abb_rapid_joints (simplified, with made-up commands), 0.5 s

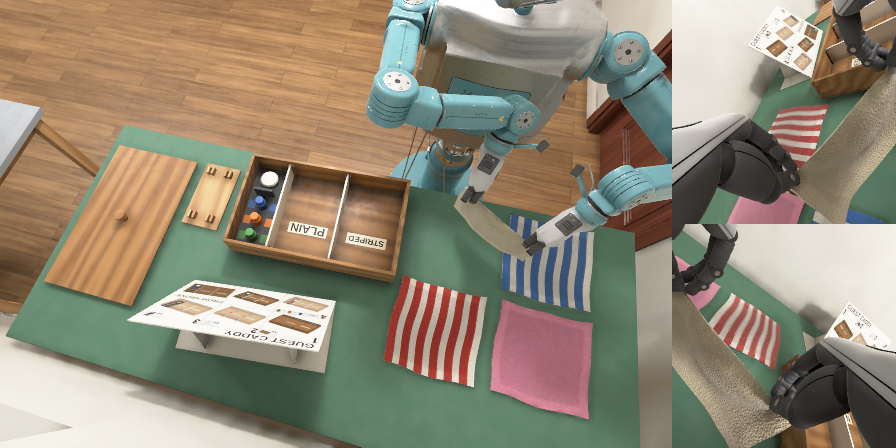R joints 109 0 -98 114 68 -104 129, 398 31 201, 3 -1 -100, 95 -30 3, 0, tips 16 45 122, 21 57 125, 5 56 124. L joints 66 56 -51 120 69 -72 19, 484 192 201, 1 -2 -100, -79 61 -2, 0, tips 18 -45 123, 21 -59 125, 5 -53 123. Torso joints 292. Base. Camera 894 -136 1063, -34 -15 -93, -31 95 -4
T_ROB_R: MoveAbsJ [109.0,0.5,-97.7,114.3,67.6,-103.8,129.3], v10, fine, tool0;
T_ROB_R: g_MoveTo 0.0;
T_ROB_R: Set_thumb [15.9,44.7,122.0];
T_ROB_R: Set_index [21.0,57.2,124.7];
T_ROB_R: Set_middle [4.6,55.6,123.8];
T_ROB_L: MoveAbsJ [66.2,55.9,-50.7,120.0,69.0,-72.2,18.8], v10, fine, tool0;
T_ROB_L: g_MoveTo 0.0;
T_ROB_L: Set_thumb [18.0,-44.8,122.5];
T_ROB_L: Set_index [21.1,-59.3,125.4];
T_ROB_L: Set_middle [4.6,-53.4,122.9];
Set_torso [292.0];
Set_base [0.0,0.0,0.0];

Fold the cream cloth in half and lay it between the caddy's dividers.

T_ROB_R: MoveAbsJ [109.7,-9.3,-94.5,104.1,74.6,-110.5,137.4], v100, fine, tool0;
T_ROB_R: g_MoveTo 0.4;
T_ROB_R: Set_thumb [18.8,66.2,110.9];
T_ROB_R: Set_index [20.0,40.2,117.2];
T_ROB_R: Set_middle [5.0,49.6,120.6];
T_ROB_L: MoveAbsJ [68.6,56.2,-48.7,112.3,80.8,-72.2,0.7], v80, fine, tool0;
T_ROB_L: Set_thumb [18.8,-66.8,111.1];
T_ROB_L: Set_index [19.8,-39.6,117.1];
T_ROB_L: Set_middle [4.9,-48.9,120.7];
